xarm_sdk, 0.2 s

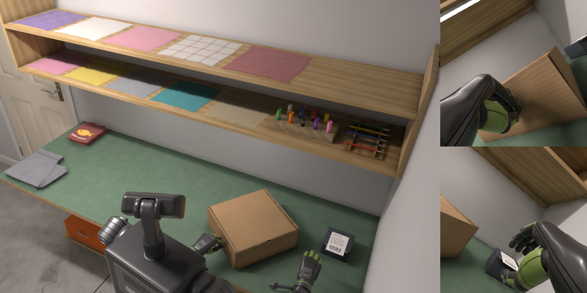R 509 -329 134, 77 14 -63, 61 12 78, 40, tips 15 20 124, 21 74 125, 4 75 125, -12 75 122, -27 77 109. L 414 34 67, 69 -17 -70, -69 13 -71, 0, tips 13 -43 123, 21 -52 125, 4 -51 126, -12 -51 122, -28 -53 109. Base. Camera -474 -598 1384, 66 47 -58, 58 -81 0
right.set_servo_cartesian([509.3, -328.9, 134.3, 128.8, 0.3, 100.7])
right.set_gripper_position(354)
right.move_thumb(14.9, 19.5, 124.2)
right.move_index(21.3, 74.4, 125.4)
right.move_middle(4.1, 74.6, 125.4)
right.move_ring(-12.4, 75.1, 121.9)
right.move_little(-27.3, 76.9, 109.4)
left.set_servo_cartesian([414.1, 34.4, 66.9, -134.8, -1.7, -102.2])
left.set_gripper_position(0)
left.move_thumb(13.3, -43.2, 122.6)
left.move_index(21.4, -51.6, 125.1)
left.move_middle(4.3, -50.7, 125.7)
left.move_ring(-12.3, -51.0, 121.8)
left.move_little(-27.7, -52.9, 109.1)
base.move(0.0, 0.0, 0.0)

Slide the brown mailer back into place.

right.set_servo_cartesian([509.5, -328.9, 134.3, 128.8, 0.3, 100.8])
right.set_gripper_position(355)
right.move_thumb(15.1, 19.3, 124.2)
right.move_index(21.3, 74.5, 125.4)
right.move_little(-27.4, 77.1, 109.4)
left.set_servo_cartesian([415.5, 28.6, 67.1, -134.9, -1.7, -103.7])
left.move_thumb(12.7, -43.3, 122.5)
left.move_index(21.7, -49.7, 124.6)
left.move_middle(3.6, -49.5, 124.6)
left.move_ring(-12.3, -51.8, 121.8)
left.move_little(-27.6, -53.7, 109.1)
